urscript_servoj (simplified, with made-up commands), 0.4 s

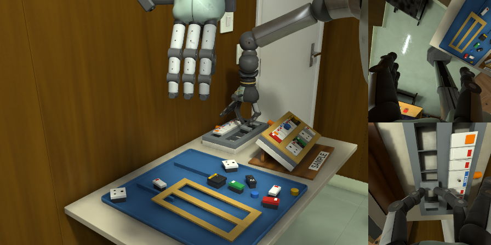R joints 71 76 -96 81 -64 0 117, 432 -574 81, 0 1 -100, 92 -39 0, 16, tips 0 -18 145, 23 103 129, 0 16 147, -23 102 129. L joints -26 136 50 124 -74 40 -110, 418 246 457, 0 0 -100, 0 -100 0, 126, tips 0 76 145, 23 -74 147, 0 -74 147, -23 -74 147. Torso joints 891. Base. Camera 279 813 598, 27 -90 -35, -96 -28 -2
right: servoj([1.2310, 1.3303, -1.6811, 1.4098, -1.1215, -0.0050, 2.0478])
right: rq_move(223)
right: set_thumb([0.000, -0.018, 0.145])
right: set_index([0.023, 0.103, 0.129])
right: set_middle([0.000, 0.016, 0.147])
right: set_ring([-0.023, 0.102, 0.129])
left: servoj([-0.4512, 2.3817, 0.8646, 2.1663, -1.2916, 0.7012, -1.9180])
left: rq_move(0)
left: set_thumb([0.000, 0.076, 0.145])
left: set_index([0.023, -0.074, 0.147])
left: set_middle([0.000, -0.074, 0.147])
left: set_ring([-0.023, -0.074, 0.147])
set_torso([0.891])
set_base([0.000, 0.000, 0.0000])

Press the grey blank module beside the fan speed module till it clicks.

right: servoj([1.2128, 1.3173, -1.6851, 1.3901, -1.0997, -0.0012, 2.0422])
right: rq_move(222)
right: set_thumb([0.000, -0.018, 0.146])
right: set_ring([-0.023, 0.103, 0.129])
set_base([0.000, 0.000, 0.0001])
